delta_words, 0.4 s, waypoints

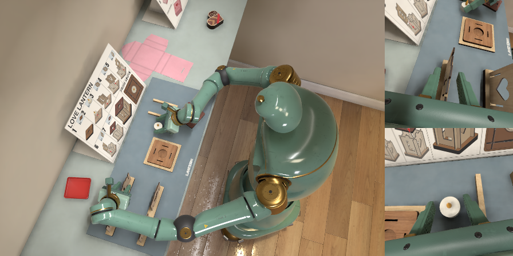R -89 1460 707, -69 72 7, 11 0 99, 54. L -210 1396 404, 20 72 66, 96 0 -29, 32. Camera 2299, 4 90 43, 100 -4 0

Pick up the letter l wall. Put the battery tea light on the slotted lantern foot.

R down 1 tipaway 0 close 24 L right 0 cw 1 close 32
